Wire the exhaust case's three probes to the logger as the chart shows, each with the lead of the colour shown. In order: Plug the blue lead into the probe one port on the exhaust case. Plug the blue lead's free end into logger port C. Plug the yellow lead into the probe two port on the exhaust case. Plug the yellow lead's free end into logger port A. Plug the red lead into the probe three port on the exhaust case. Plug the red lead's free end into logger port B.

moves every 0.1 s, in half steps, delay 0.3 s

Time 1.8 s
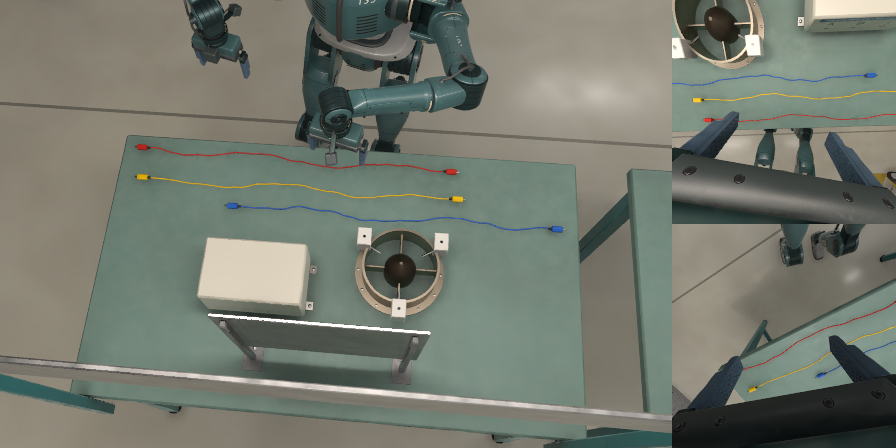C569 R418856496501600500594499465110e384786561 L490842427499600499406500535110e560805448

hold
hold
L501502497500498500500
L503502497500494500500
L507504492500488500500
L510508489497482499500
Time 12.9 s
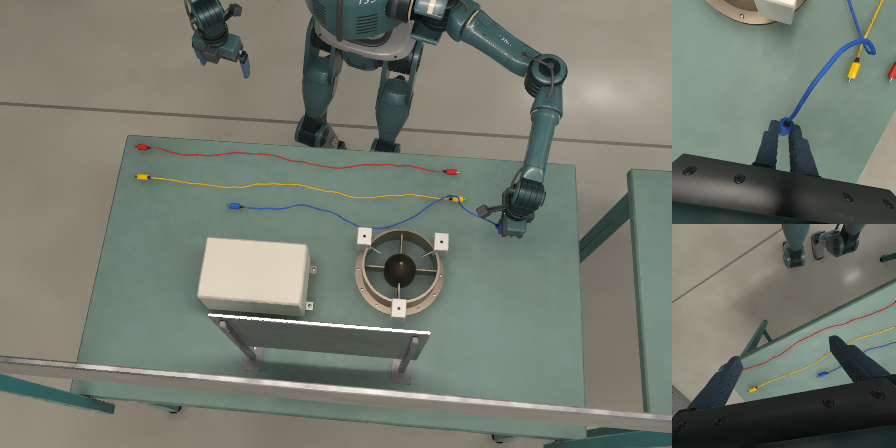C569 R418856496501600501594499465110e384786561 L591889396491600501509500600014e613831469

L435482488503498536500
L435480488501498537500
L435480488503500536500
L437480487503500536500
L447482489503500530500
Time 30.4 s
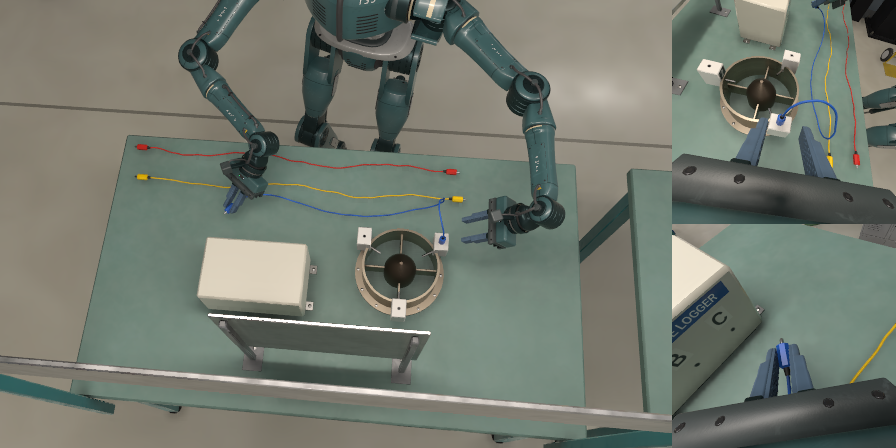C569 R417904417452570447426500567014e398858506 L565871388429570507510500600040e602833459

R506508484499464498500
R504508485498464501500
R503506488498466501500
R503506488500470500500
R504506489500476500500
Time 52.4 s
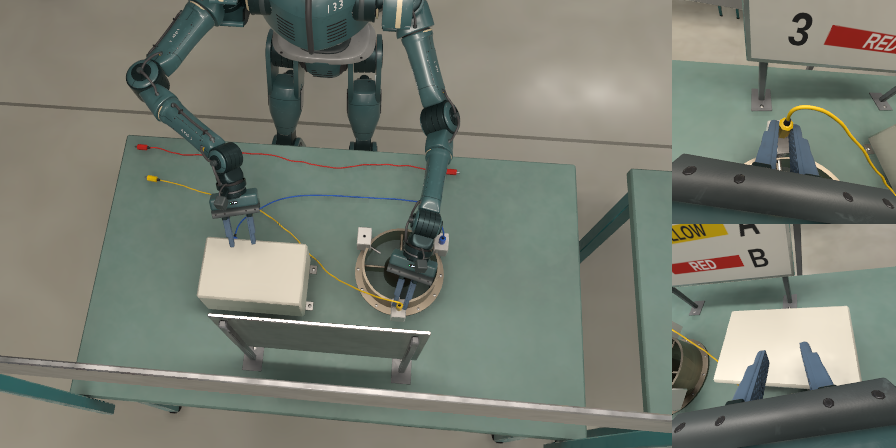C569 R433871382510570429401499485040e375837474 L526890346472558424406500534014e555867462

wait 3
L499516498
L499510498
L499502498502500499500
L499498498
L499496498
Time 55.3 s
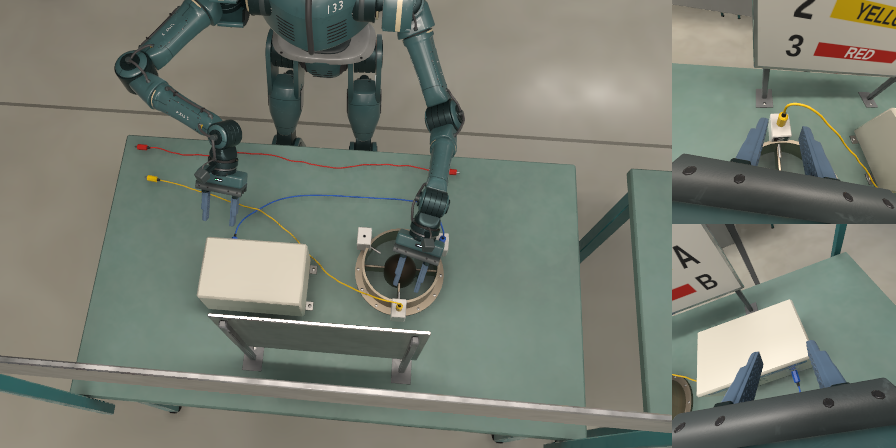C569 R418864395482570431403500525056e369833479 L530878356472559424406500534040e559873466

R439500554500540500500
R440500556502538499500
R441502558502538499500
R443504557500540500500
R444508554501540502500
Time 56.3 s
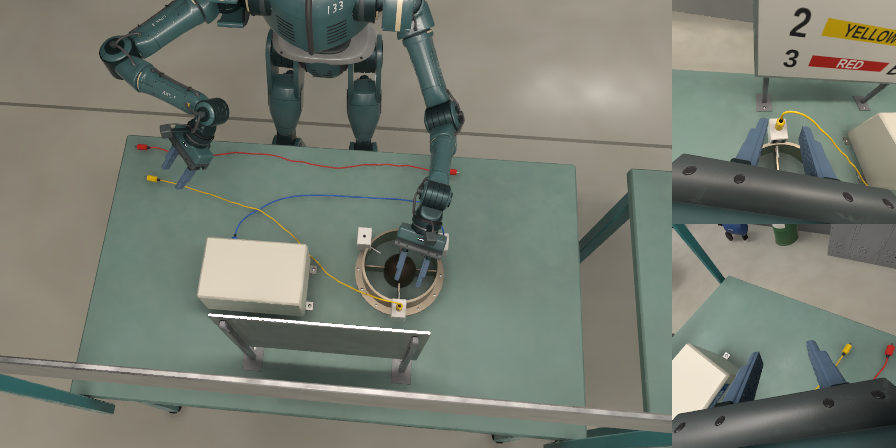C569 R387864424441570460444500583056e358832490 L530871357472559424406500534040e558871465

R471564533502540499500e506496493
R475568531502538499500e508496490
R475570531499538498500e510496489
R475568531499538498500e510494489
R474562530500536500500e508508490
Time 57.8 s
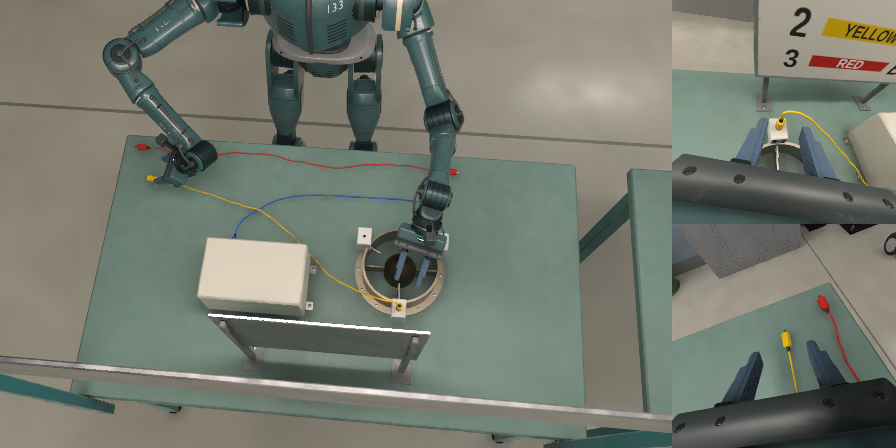C569 R368901445431571516522500598056e359834489 L530871357472559424406500534040e558871465

R490512502
R479524503
R469536505500498500500
R464544508
R462548509500498500500
R468544506
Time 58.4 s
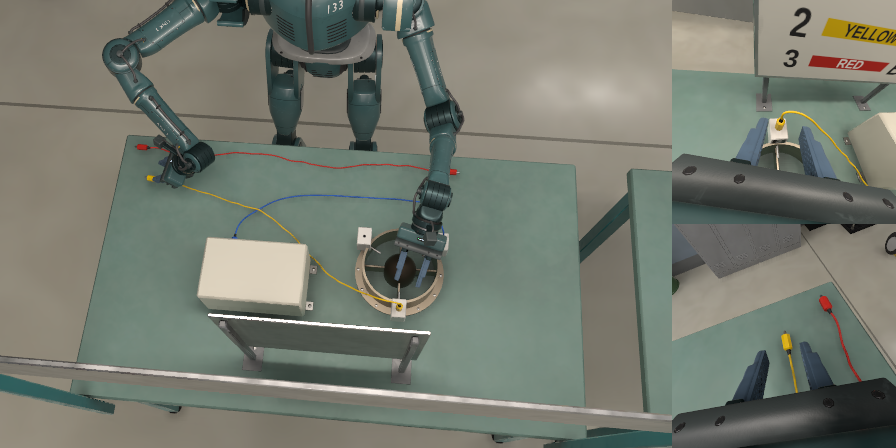C569 R365905446431571516522500598040e359835490 L530871357472559424406500534040e558871465

R478538504
R486530502
R492522502
R496516502
R498510501
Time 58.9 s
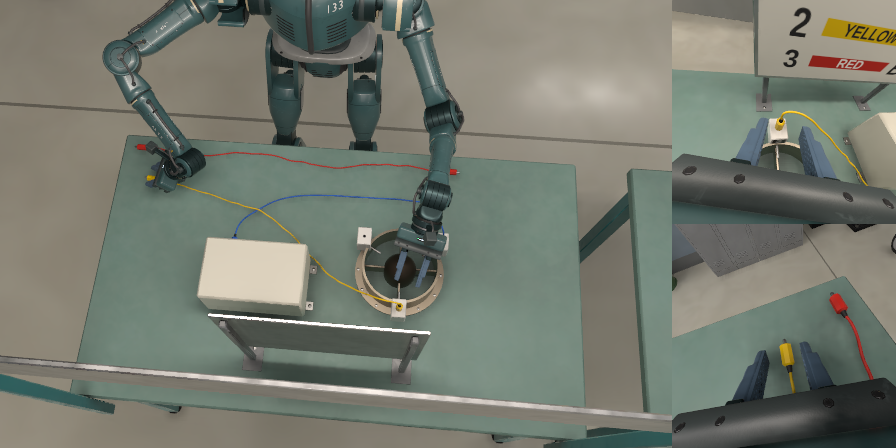C569 R357916448431571515521500598040e357839493 L530871357472559424406500534040e558871465

R500506500
hold
hold
hold
hold
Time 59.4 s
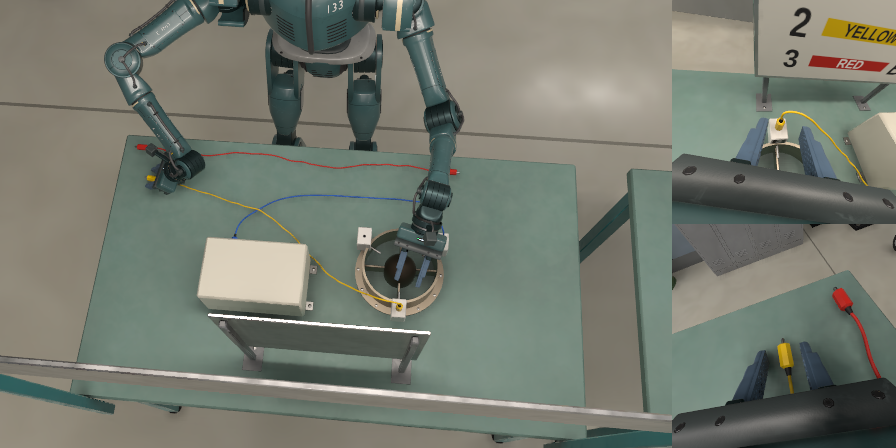C569 R356919448431571515521500598040e357841493 L530871357472559424406500534040e558871465

hold
R500498500
hold
hold
hold
R499500498500500500460
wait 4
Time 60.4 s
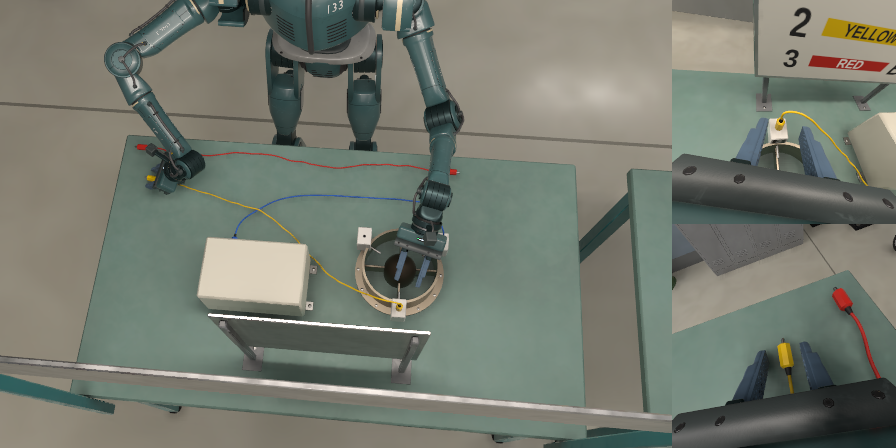C569 R356919448431571515521500598034e357841493 L530871357472559424406500534040e558871465

hold
hold
hold
R501494502
R501484502e496486502
R500466500
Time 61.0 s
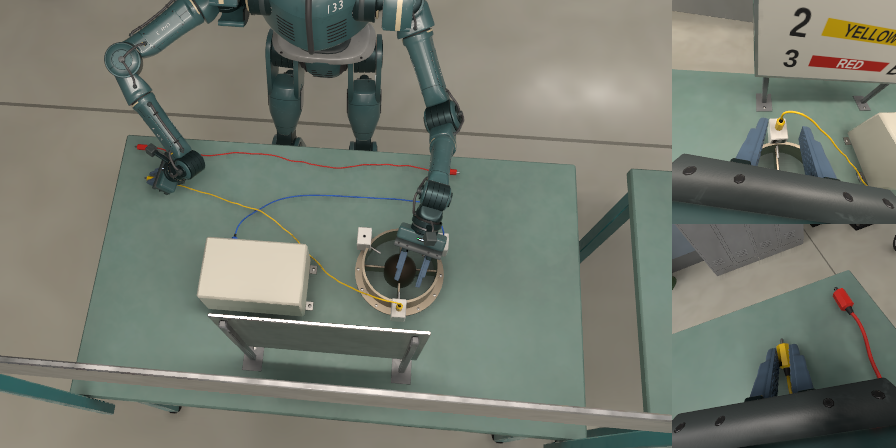C569 R356919448431571515521500598014e357841493 L530871357472559424406500534040e558871465

R499448498
R500436500500500500500
R500432500
R500442500
R500458500
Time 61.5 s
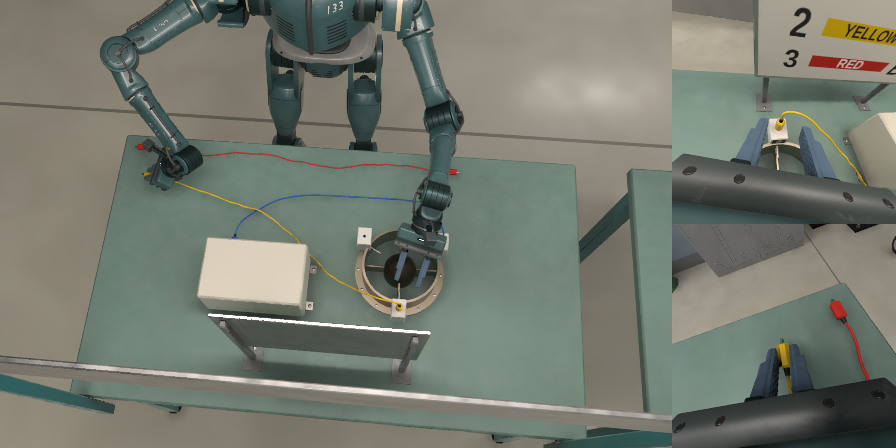C569 R356910448431571515521500598014e356837494 L530871356472559424406500534040e558872465

R498476501
hold
R500498500
hold
hold
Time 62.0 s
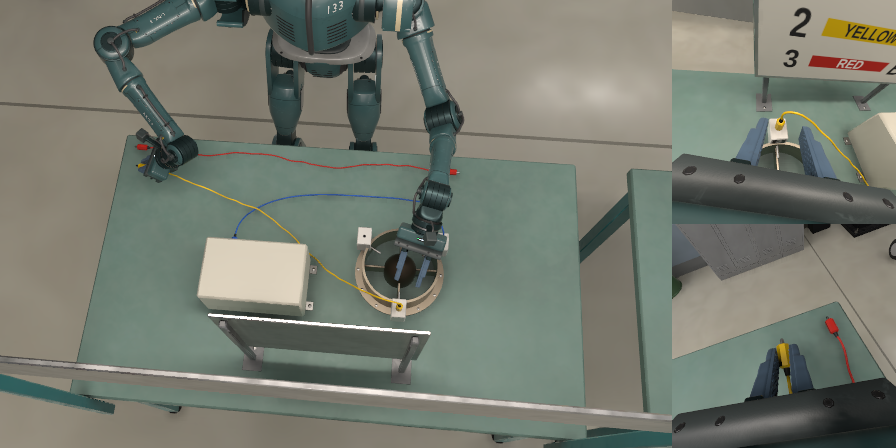C569 R356899448431571515521500598014e353832497 L530871357472559424406500534040e558872465

R507498497500496500500
R516496493500492500500
R527490488500486500500
R536486483500480500500e511486486
R549482478500474500500
R562478472500468500500
R567478469500466500500
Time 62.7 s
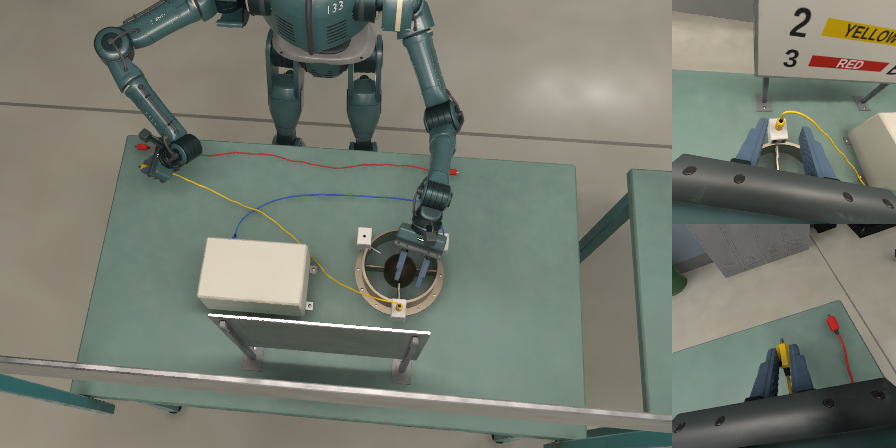C569 R359898446430571511515500599014e354832496 L530871357472559424406500534040e558872465

R571478468500464500500
R573482467500464500500
R576486465498464501500
R580490463498464501500
R581494465500464500500e535488466
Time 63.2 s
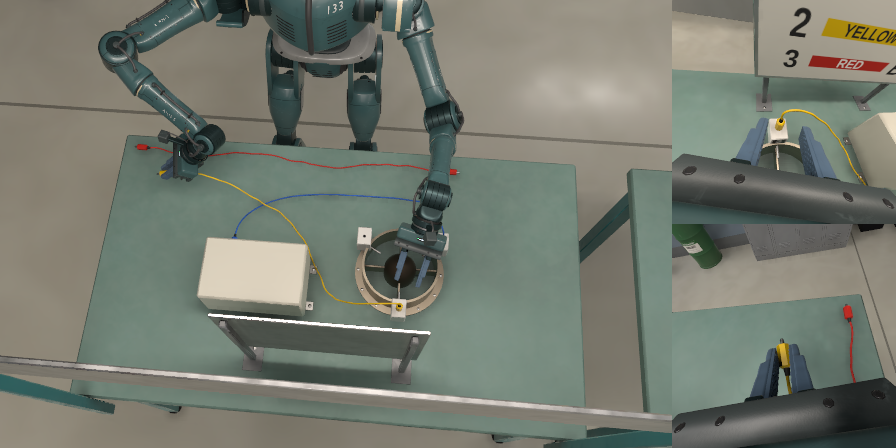C569 R375892439430571490486500599014e359828490 L530871357472559424406500534040e558872465

R581498465500464500500
R585500465500464500500
R587500464499464498500
R585500465499464498500
R585500465500464500500
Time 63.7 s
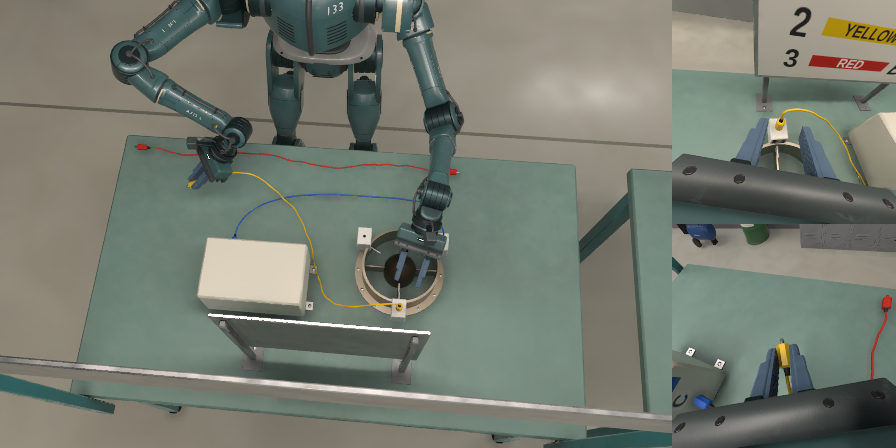C569 R396890430437570468454500589014e368826480 L530872357472559424406500534040e558872465

R583502466500464500500
R583506466500464500500
R582512467500464500500e540496477
R578518469499462498500e537502481
R575526472499462498500
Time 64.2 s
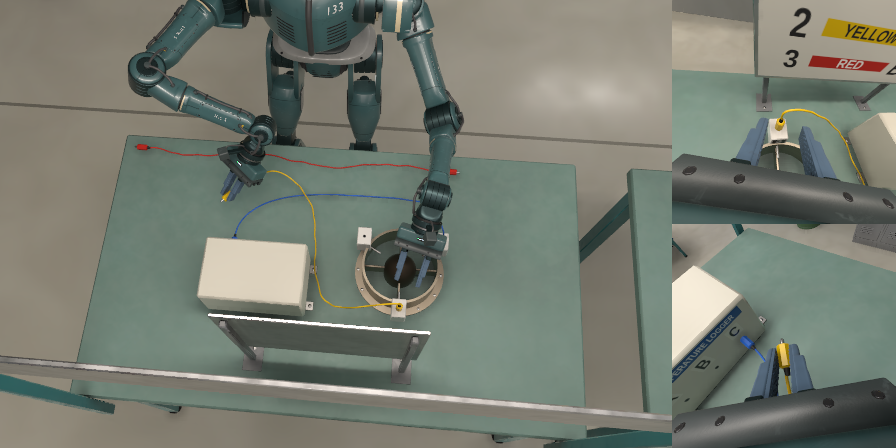C569 R419890420451570449428500569014e379827472 L530871357472559424406500534040e558872465

R572536474500464500500
R569538473498464501500
R568542475500464500500
R563542480500466500500
R552534483499472498500
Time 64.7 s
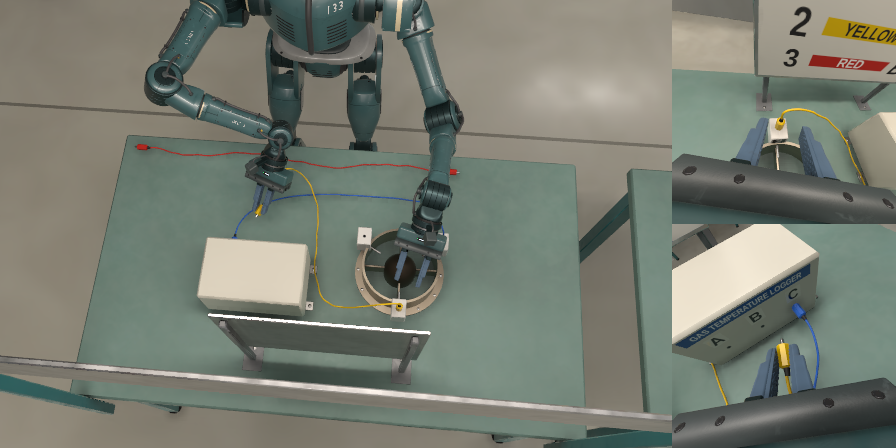C569 R439896412470571436409500542014e389829467 L530872357472559424406500534040e558872465

R542526485499478498500
R531520490500484500500
R521514493500488500500
R511506495
hold
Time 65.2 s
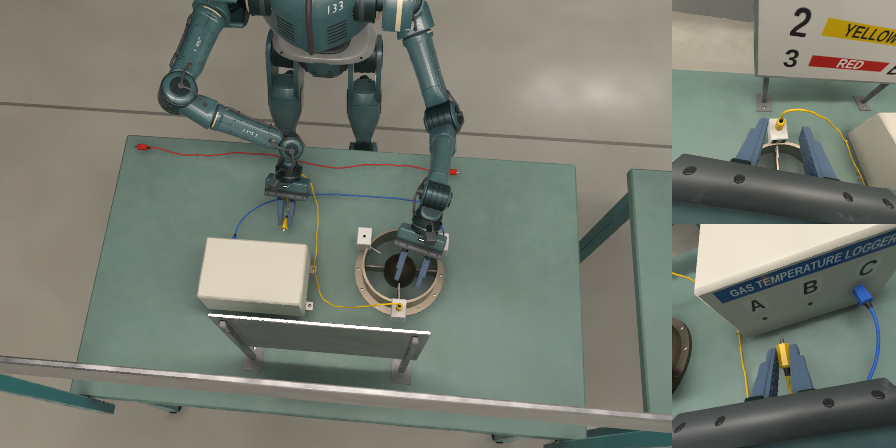C569 R455906406490571430401500515014e395834464 L530871357472559424406500534040e558872465

hold
hold
R499500494
R498502486
R500502476
R501502469498498501500
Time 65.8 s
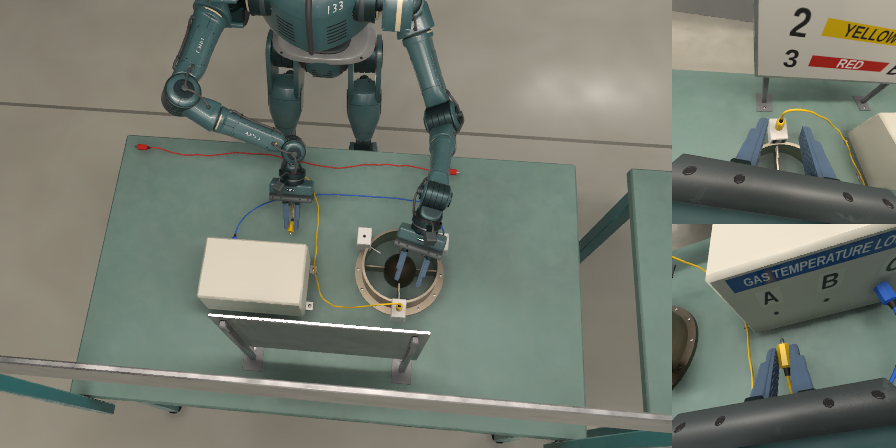C569 R458908405493571429400500510014e397836464 L530871357472559424406500534040e558872465

R501502469
R498502472
R499500483
R500500491
hold
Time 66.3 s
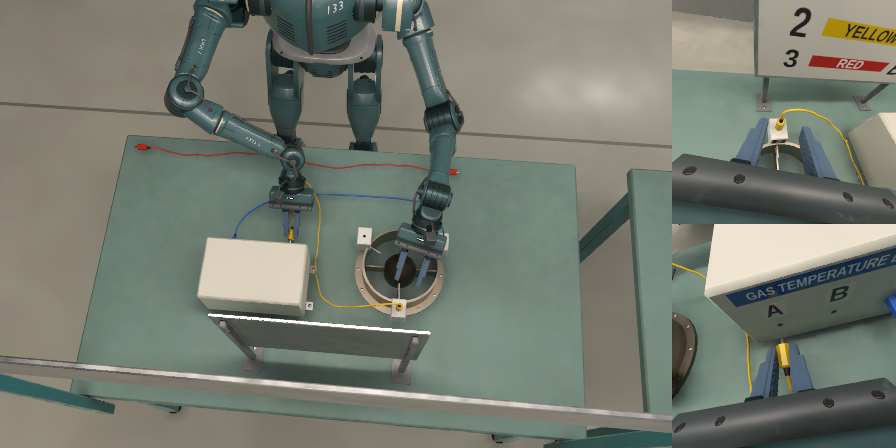C569 R458908399494570429400500509014e398836464 L530871357472559424406500534040e558872465

hold
hold
hold
hold
R498500495
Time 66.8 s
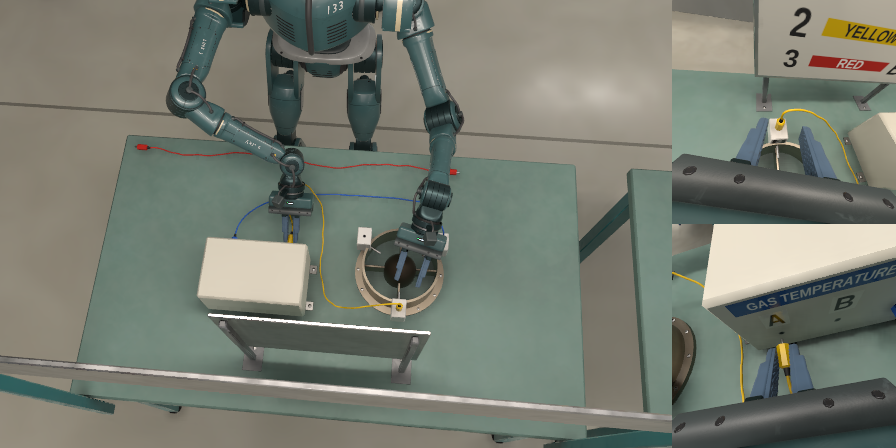C569 R458908396494570429400500509014e399837463 L530871357472559424406500534040e558872465

R497500488
R498500486
R499500487
R499500487
R499500487
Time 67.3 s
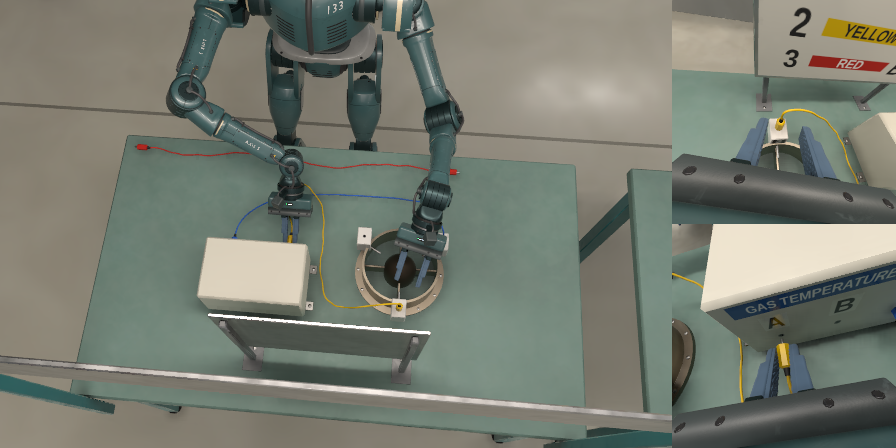C569 R457908395494570429400500509014e400837463 L530871357472559424406500534040e558872465

R498498486
R498498486
R497498484
R497498479
R497498479
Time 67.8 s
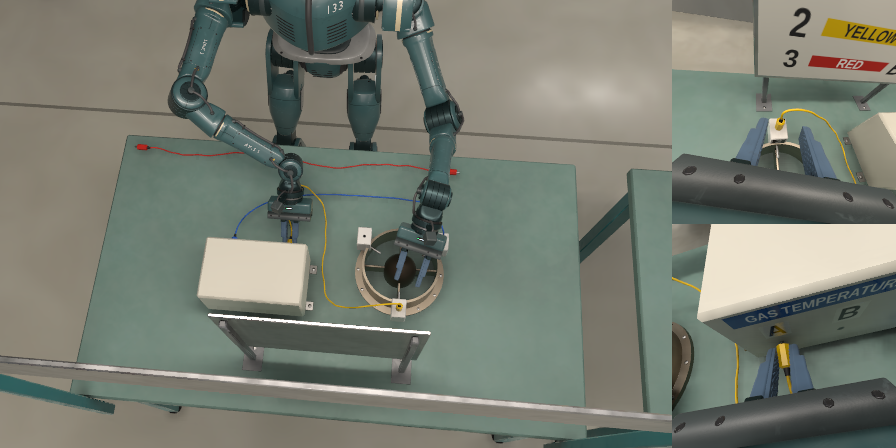C569 R457909393494571429400500509014e400837463 L530871357472559424406500534040e558872465

R497498479
hold
L500504496
hold
hold
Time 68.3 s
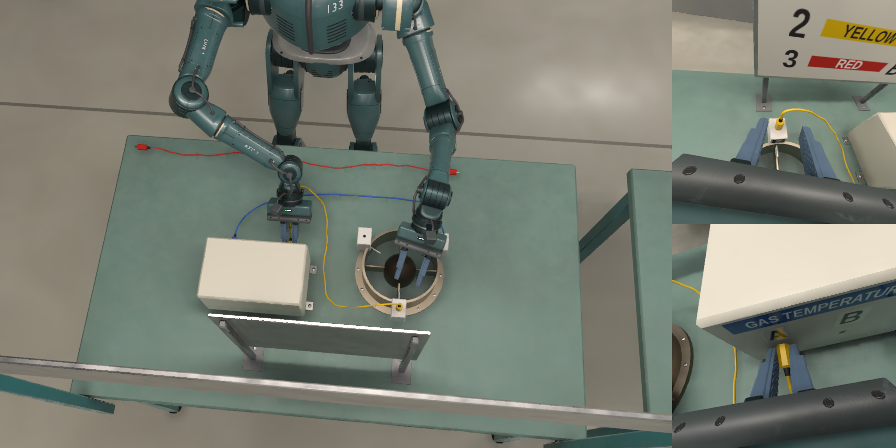C569 R457909392494571430400500509014e401837463 L530871357472559424406500534040e558872465

R499498483498500496500e500494500
R499496487501500493500
R499496494501500493500
R500498500
hold
hold
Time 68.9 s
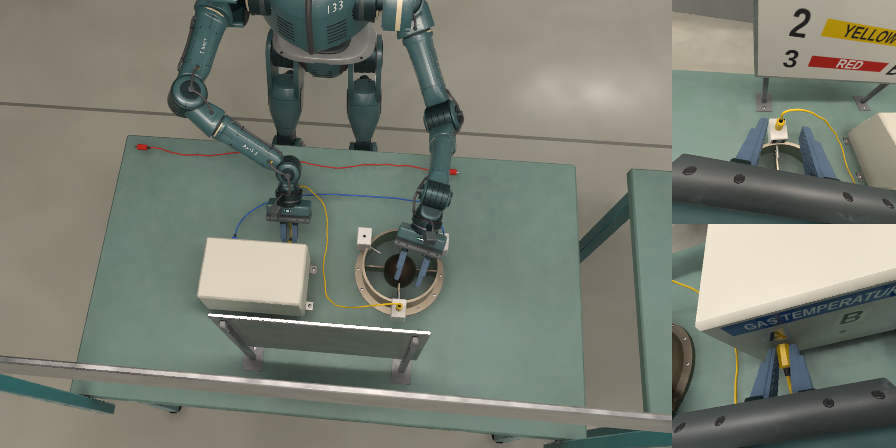C569 R457909392496573432400503509014e400836463 L530871357472559424406500534040e558872465

R501498502
R502498505
R503498516
R504498529
R505498544
R506498552
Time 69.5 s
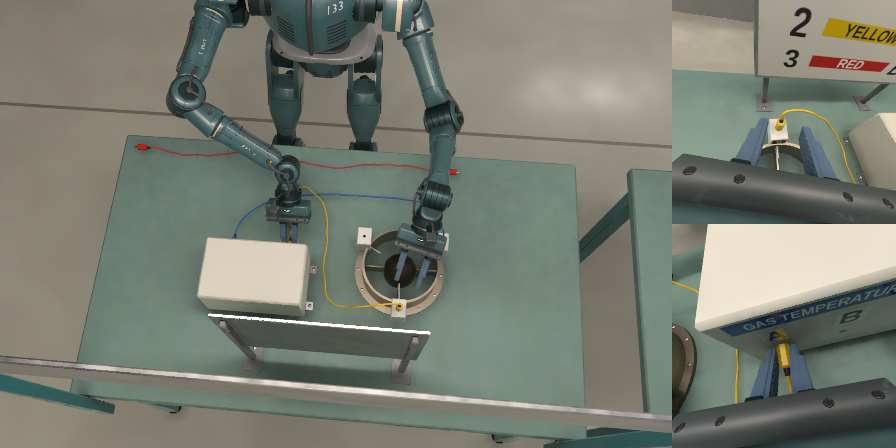C569 R457909392496572431400504509014e399836463 L530872356472559424406500534040e558872465

R503500540500500500500
R504502527
R502502514
hold
hold
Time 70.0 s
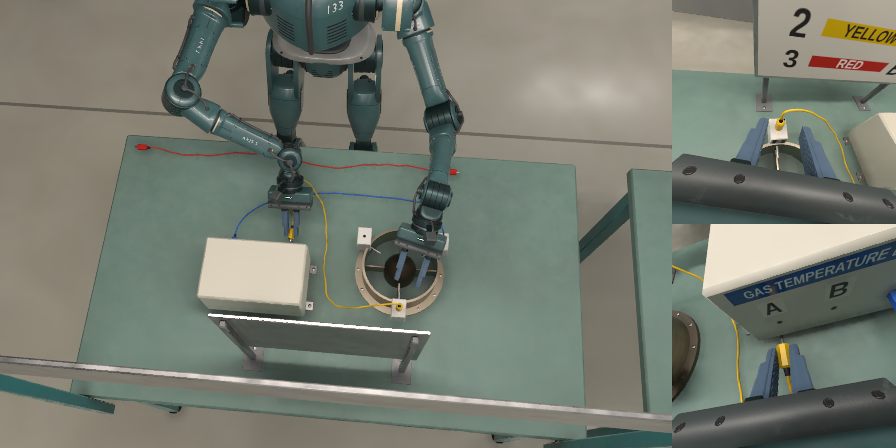C569 R458908401497572431400504508014e396836464 L530871356472559424406500534040e558872465

hold
hold
R498500492498500501500
R496500482497500503500
R496500473498500505500
R497498470498500505500
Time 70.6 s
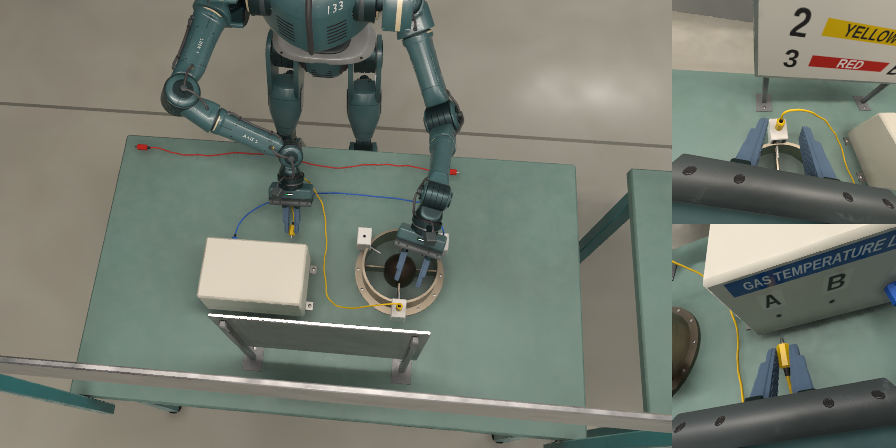C569 R458909403497572431400504509014e396836464 L530871356472559424406500534040e558872465

R498498477497502503500
R499500487
hold
hold
R500500500
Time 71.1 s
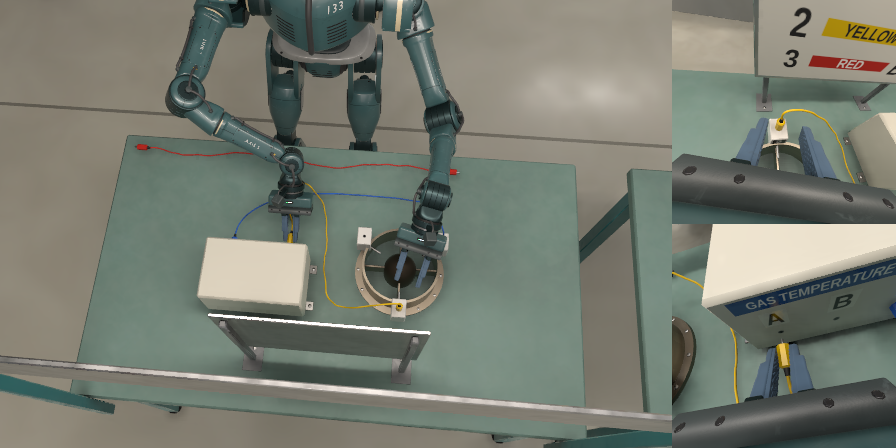C569 R457908397494570429400500509014e399836464 L530871356472559424406500534040e558872465

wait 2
R499500494
R499500489
R499502487
R499500487
R499500487
R499498487
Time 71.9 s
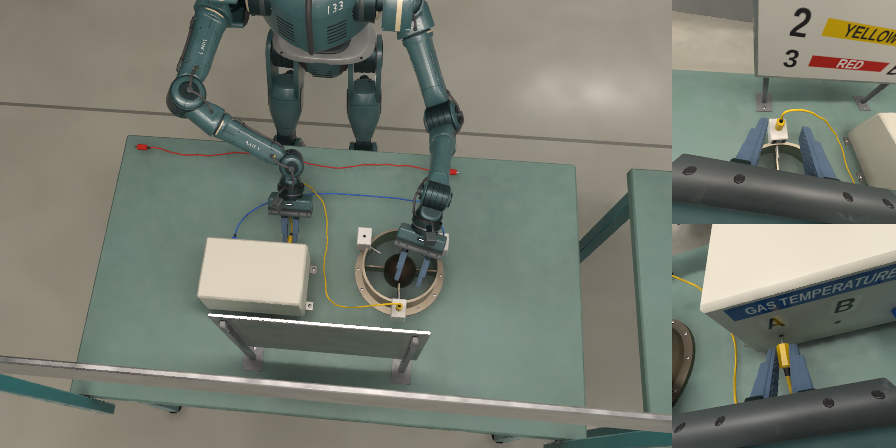C569 R457908395494570429400500509014e400837463 L530871356472559424406500534040e558872465

R498498486
R499498483
R497498479
R496498478
R496498478
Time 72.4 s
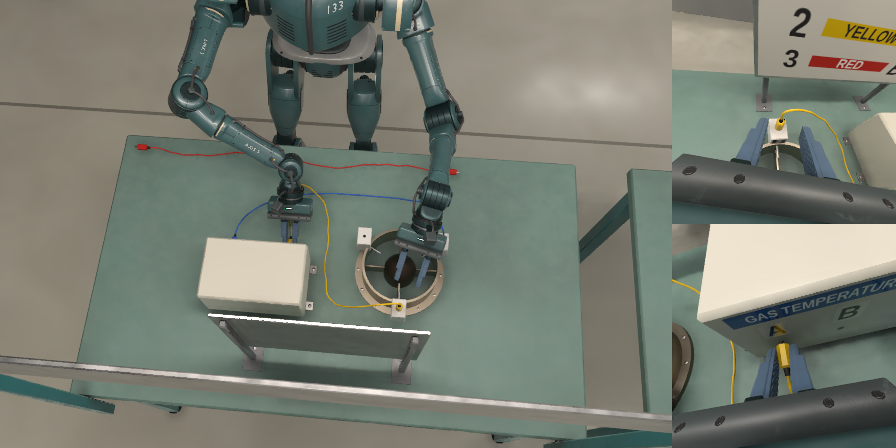C569 R457909393494571430400500509014e401837463 L530871357472559424406500534040e558872465

R496498473
hold
hold
R498498481
R499498487
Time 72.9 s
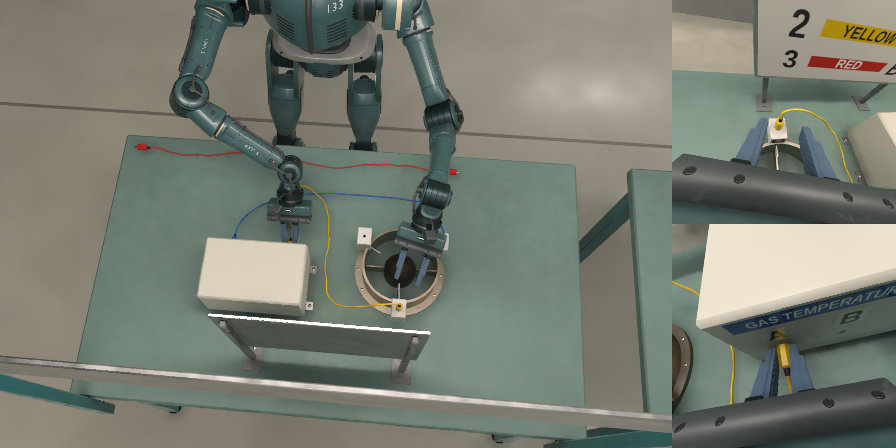C569 R457909392494572431400500509014e401837463 L530871357472559424406500534040e558872465

R499498494
R499498498
hold
R499498498498500501500
hold
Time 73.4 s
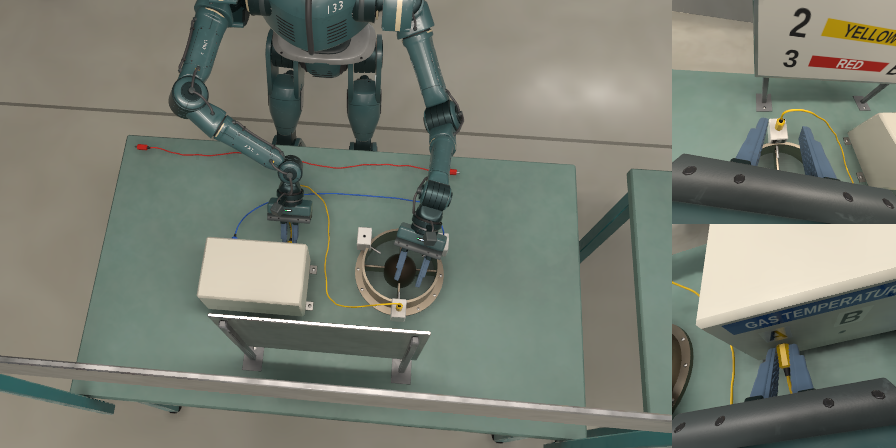C569 R457909392494571430400500509014e401837463 L530871356472559424406500534040e558872465

hold
R501498502496500502500
R502496504492502502500e504498498
R502496508488502503500
R501496513485502505500
R501494522485502505500
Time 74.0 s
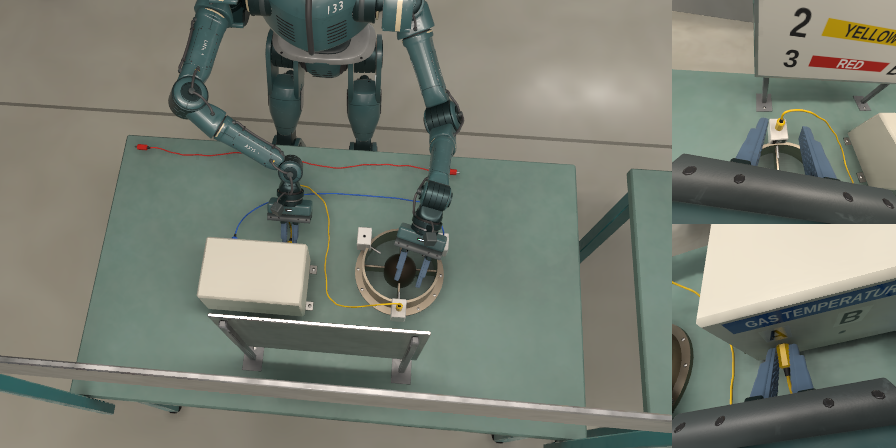C569 R457909392493570428400500509014e401837463 L530872356472559424406500534040e558872465

R502494534484502503500
R505494548488502503500
R505494548
R503500536
R502502523500500500500
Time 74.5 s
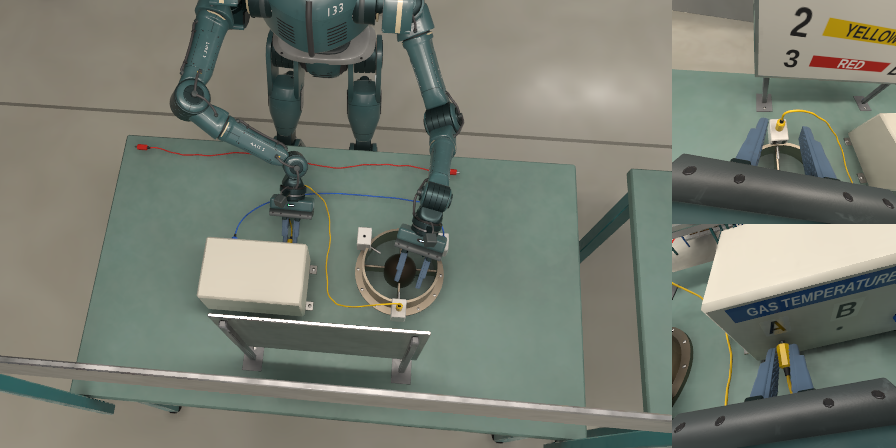C569 R457908396490559420401498511014e401839463 L530871356472559424406500534040e558872465

R501502513
hold
hold
hold
hold
